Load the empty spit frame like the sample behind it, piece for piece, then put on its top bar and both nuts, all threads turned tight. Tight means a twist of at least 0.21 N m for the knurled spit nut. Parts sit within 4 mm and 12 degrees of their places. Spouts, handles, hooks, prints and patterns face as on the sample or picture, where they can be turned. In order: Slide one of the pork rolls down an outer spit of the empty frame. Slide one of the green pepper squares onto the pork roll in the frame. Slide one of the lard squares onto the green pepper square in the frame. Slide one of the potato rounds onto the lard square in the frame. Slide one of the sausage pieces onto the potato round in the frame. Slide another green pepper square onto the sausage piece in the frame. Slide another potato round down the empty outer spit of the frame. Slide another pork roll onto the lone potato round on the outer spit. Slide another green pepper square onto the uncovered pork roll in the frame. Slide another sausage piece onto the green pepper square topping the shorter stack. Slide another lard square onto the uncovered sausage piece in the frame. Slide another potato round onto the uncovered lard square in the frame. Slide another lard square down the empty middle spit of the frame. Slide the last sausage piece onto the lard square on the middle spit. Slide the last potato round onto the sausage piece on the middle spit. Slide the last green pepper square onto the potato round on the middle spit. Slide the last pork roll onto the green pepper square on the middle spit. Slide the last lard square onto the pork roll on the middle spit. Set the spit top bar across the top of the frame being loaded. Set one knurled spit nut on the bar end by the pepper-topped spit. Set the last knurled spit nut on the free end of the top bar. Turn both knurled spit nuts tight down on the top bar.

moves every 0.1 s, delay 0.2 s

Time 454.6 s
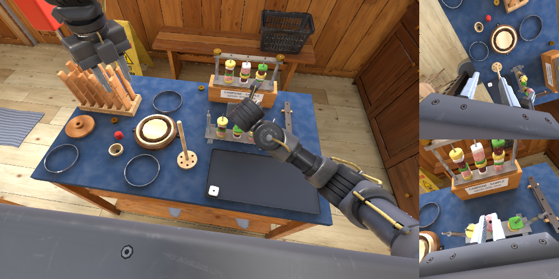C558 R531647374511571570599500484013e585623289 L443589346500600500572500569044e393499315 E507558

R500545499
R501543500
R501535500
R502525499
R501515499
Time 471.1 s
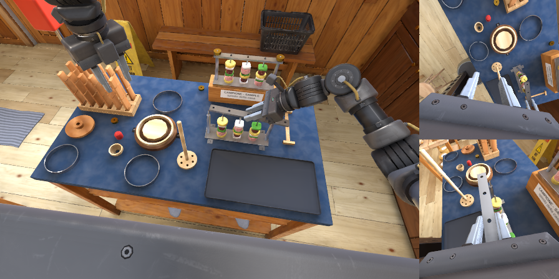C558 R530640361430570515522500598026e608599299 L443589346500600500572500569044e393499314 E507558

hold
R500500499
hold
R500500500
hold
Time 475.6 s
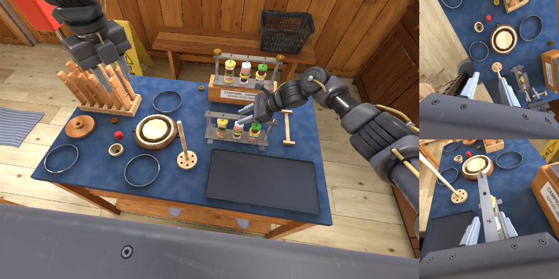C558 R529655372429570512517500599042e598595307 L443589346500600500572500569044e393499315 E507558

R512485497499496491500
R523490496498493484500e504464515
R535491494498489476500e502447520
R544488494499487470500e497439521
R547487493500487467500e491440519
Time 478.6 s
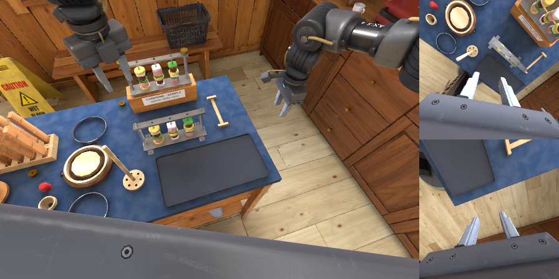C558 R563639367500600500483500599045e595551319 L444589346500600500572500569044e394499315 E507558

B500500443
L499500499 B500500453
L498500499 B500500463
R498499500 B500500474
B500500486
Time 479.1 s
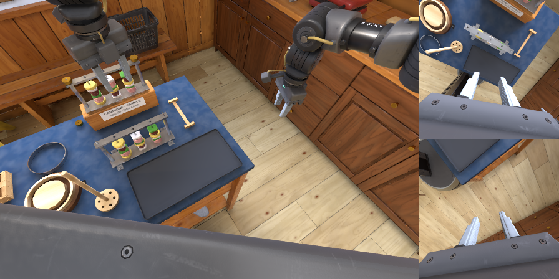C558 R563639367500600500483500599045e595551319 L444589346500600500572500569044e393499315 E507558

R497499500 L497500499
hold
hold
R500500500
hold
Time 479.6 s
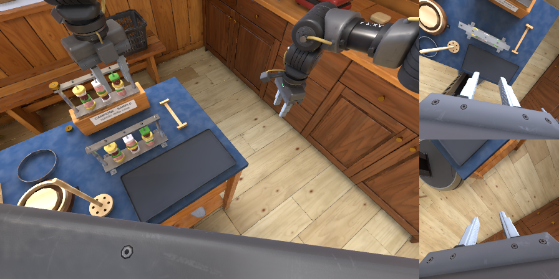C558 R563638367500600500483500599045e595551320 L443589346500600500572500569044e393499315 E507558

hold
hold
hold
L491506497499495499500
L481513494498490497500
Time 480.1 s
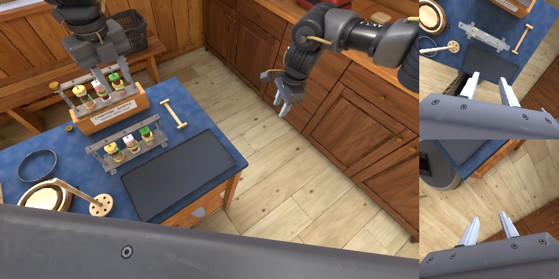C558 R563639367500600500483500599045e595551320 L443589346500600500572500569044e393499315 E507558

L468522490497483495500
L459528488496478494500e451538486
L454532487495476493500e447544480
L454533489496476493500
L455533492497475493500
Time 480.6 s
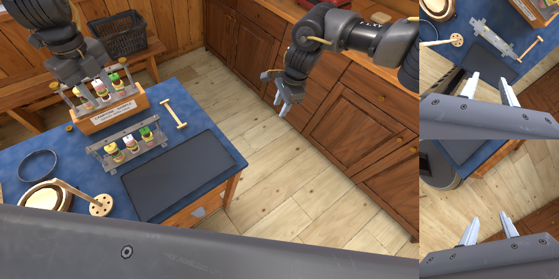C558 R563639367500600500483500599045e595551320 L427600342510599495548500588044e373514309 E507558

L457532495498474492500e459544466
L457533497498474492500e462546463
L457534500499474492500e467546462
L456534503500473492500e473543462
L456535506501473492500e478537463
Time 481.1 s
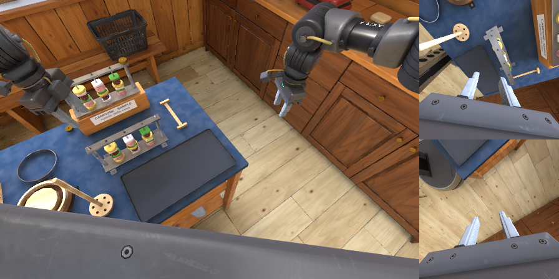C558 R563639367500600500483500599045e595551320 L404618340526597499503500600044e352537291 E507558

L457535509503472492500
L459535512503472491500
L460535516504472492500
L459536519505472492500
L461535522506472493500
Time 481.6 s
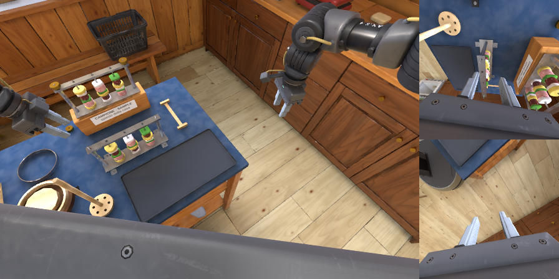C558 R563639367500600500483500599045e595551320 L381637345537591518454501589044e344551276 E507558

L461535525507472493500
L463535529508472494500
L464535532509472495500
L466534535509472496500
L467534537509472496500
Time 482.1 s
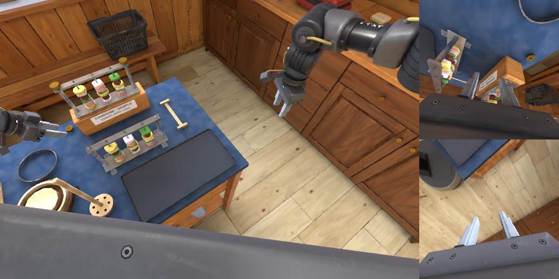C558 R563639367500600500483500599045e595551320 L361656358531584546417500555044e345557277 E507558

L470534540509473497500
L472533541510474498500
L475531540509476499500
L480527535508479499500
L487519527506484500500
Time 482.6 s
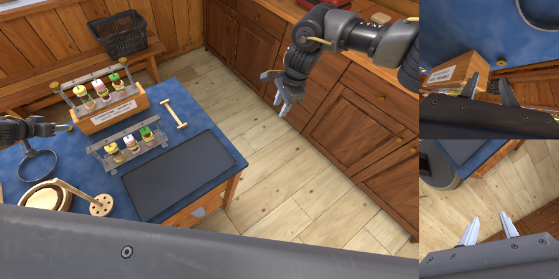C558 R563639367500600500483500599045e595551319 L343673377508574567401500511044e354573292 E507558

L493511518504490500500
L499505510503495500500
L502503504
hold
hold
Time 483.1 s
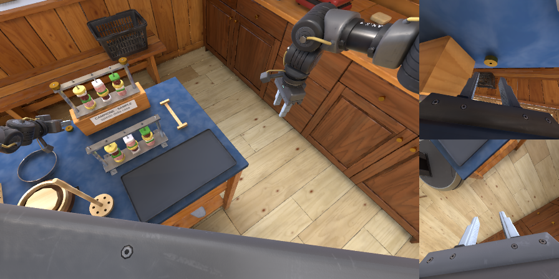C558 R563639367500600500483500599045e595551320 L338679385496570572400500494044e361584297 E507558

hold
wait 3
L501500500
hold
L501499500
hold
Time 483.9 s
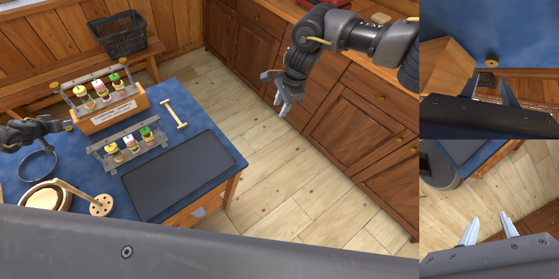C558 R563639367500600500483500599045e595551320 L339679386496569572400500495044e361584298 E507558

hold
L500512501
L500523501
L501526500
L500520500
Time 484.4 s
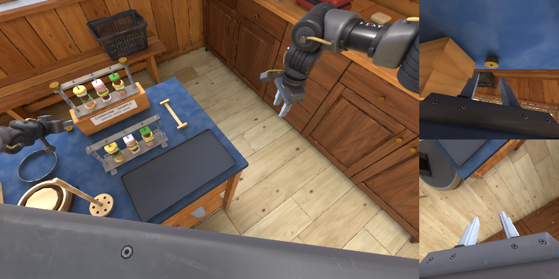C558 R563639367500600500483500599045e595551320 L339683386497570572400500495044e365589299 E507558

L500512499
hold
L500499500
L500499500500500500472
hold
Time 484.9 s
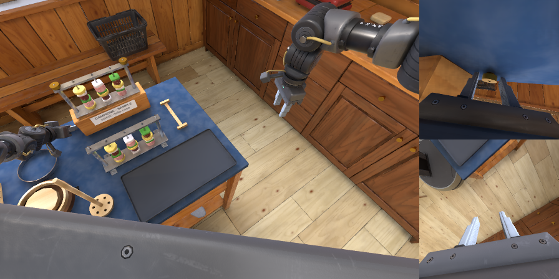C558 R563639367500600500483500599045e595551320 L339689386496569572400500495044e370596299 E507558

hold
hold
hold
hold
L500498500
L500488500
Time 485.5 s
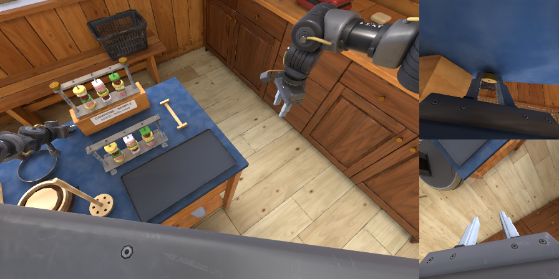C558 R563639367500600500483500599045e595551320 L339689386496570572400500495031e370596299 E507558

L501475499
L504460494499502500500
L508450489499504500500
L510444485500506500500
L513444483500507500500
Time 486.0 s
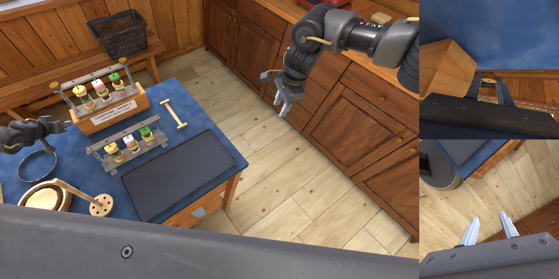C558 R563639367500600500483500599045e595551319 L341674384497570571400500497031e358578295 E507558

L517447482500508499500
L524451481500509499500
L535462480500510500500
L546474481500512500500
L554487482500513499500
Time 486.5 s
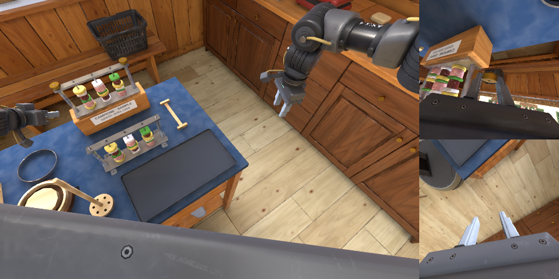C558 R563639367500600500483500599045e595551320 L351649374507570571401500511031e345559277 E507558

L558495485500513499500
L559500488500513500500
L559500492500513500500
L559500496500513500500
L560500500500513500500
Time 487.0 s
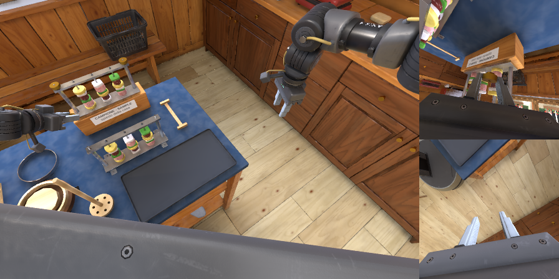C558 R563639367500600500483500599045e595551320 L381645367523570568406499533031e344558274 E507558

L560500504500513500500e510503529
L559500509500513499500
L558499514500512499500
L557500516499512500500
L555499520500512500500
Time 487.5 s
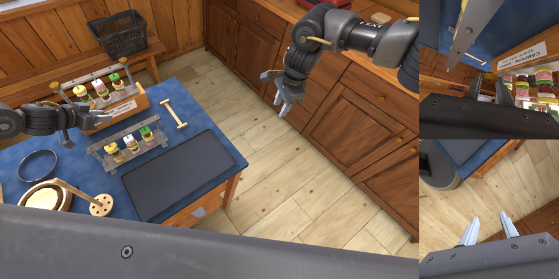C558 R563639367500600500483500599045e595551320 L412646369539569561416500554031e350561289 E507558

L554499523500511500500e527502543
L550500523500510500500
L543499521500509500500
L532498515500507500500
L520497509500504500500
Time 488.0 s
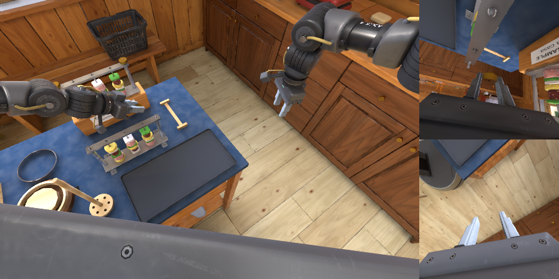C558 R563639367500600500483500599045e595551319 L438646380549570552428500569031e364563309 E507558

L509497504
L502500500
hold
hold
L500500500
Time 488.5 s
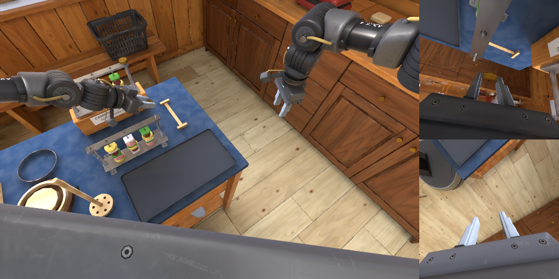C558 R563639367500600500483500599045e595551320 L444645383551570550430500572031e368563313 E507558

hold
L500500500
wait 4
L500500499
L499500499
hold
hold
hold
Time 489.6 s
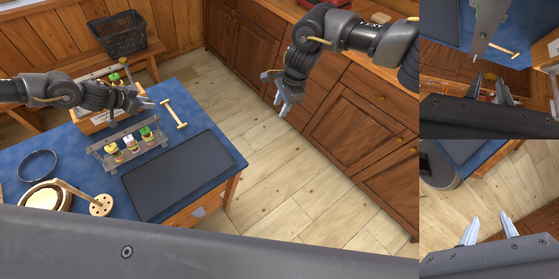C558 R563639367500600500483500599045e595551320 L444646382551570550430500572031e367563313 E507558

L505499492
L509499485
L511500481
L510500483
L508502487
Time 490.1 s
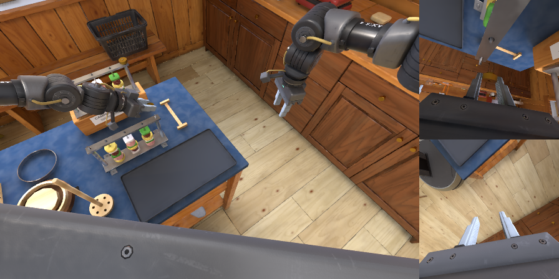C558 R563639367500600500483500599045e595551320 L447646377551570550430500571031e367564312 E507558

L504504493
L502505497500501500500
L501504499
L500504500
L500504500
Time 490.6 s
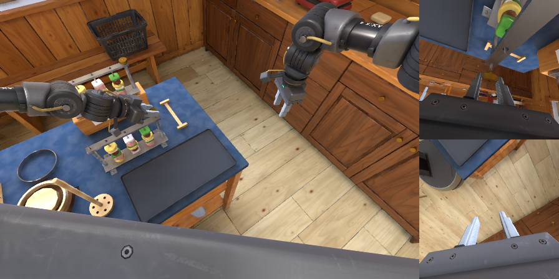C558 R563639367500600500483500599045e595551319 L448647374552570550431500572031e367565311 E507558

L500505500
L500505500
hold
hold
hold
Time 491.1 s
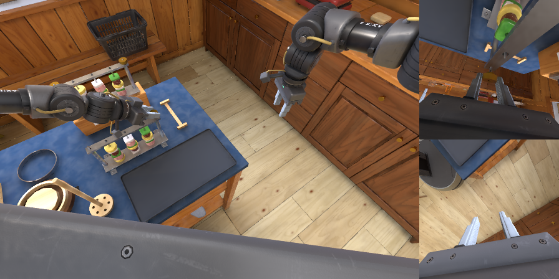C558 R563639367500600500483500599045e595551320 L448650374552570550431500572031e367567312 E507558

L499504499
L500508499500500500513
L499508500
L499503500
hold
L501498499
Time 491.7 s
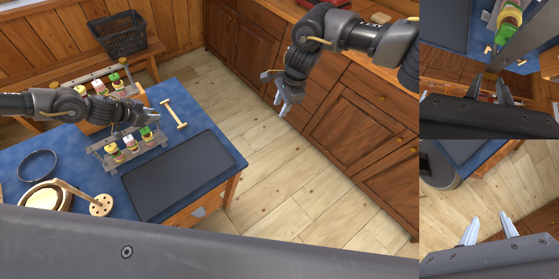C558 R563639367500600500483500599045e595551320 L448652374552570550431500572042e368568312 E507558

L501494500
L500488500e499491501
L500477500
L500469500
L500470500
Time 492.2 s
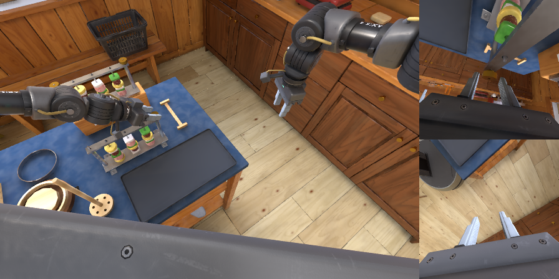C558 R563639367500600500483500599045e595551320 L448649374552570550431500572044e367565312 E507558

L500476500
L501486500
hold
hold
hold
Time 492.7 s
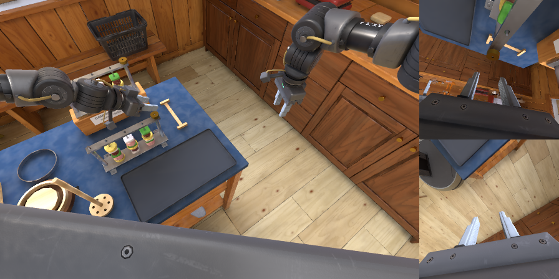C558 R563639367500600500483500599045e595551320 L448637374552570550431500572044e364559310 E507558

B500500503
B500500511
B500500523
R498500500 L498500499 B500500535
L497500499500499500500 B500500546
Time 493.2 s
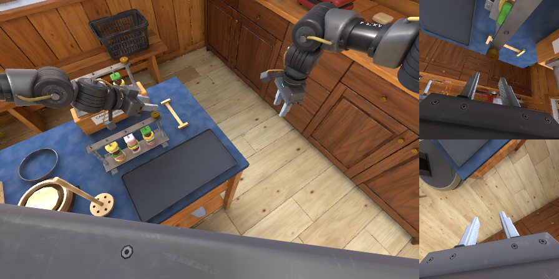C558 R563639367500600500483500599045e593551321 L448637374552570550431500572044e363559309 E507558

R497499500 L497500499 B500500556
B500500564
R499499500 B500500570
L499500499 B500500573
B500500577
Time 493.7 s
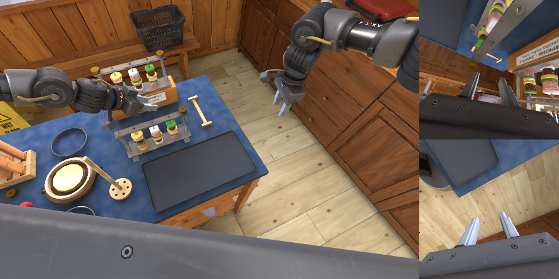C558 R562639367500600500483500599045e592551322 L448637374551570550430500571044e362559306 E507558

B500500576
B500500575
L500499500 B500500570
B500500564
B500500557
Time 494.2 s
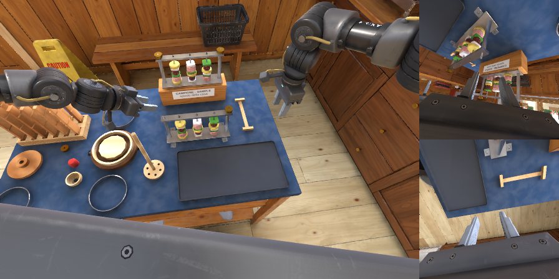C558 R562639367500600500483500599045e592551322 L448637374551570550430500571044e362559306 E507558

B500500548
L502500500 B500500538
R502500499 B500500526
B500500514
R503500499 L503499500
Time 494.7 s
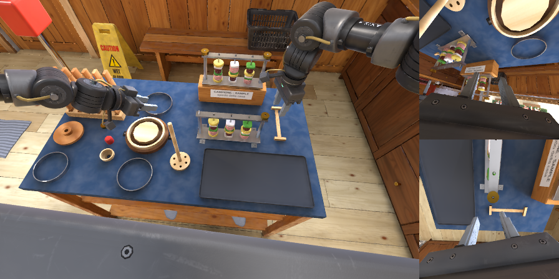C558 R562638367500600500483500599045e594551320 L448637374551570550430500571044e364559309 E507558

hold
hold
L500500500
hold
hold
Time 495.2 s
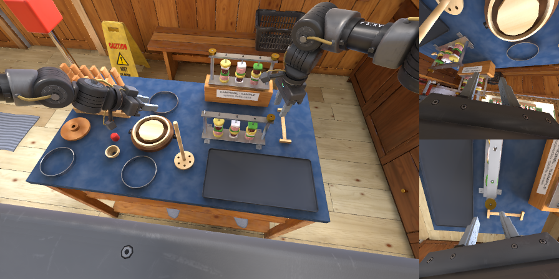C558 R563639367500600500483500599045e595551320 L448637374551570550430500571044e364559310 E507558

hold
hold
L492505502499497501500
L481512506499494501500
L467521509498491502500
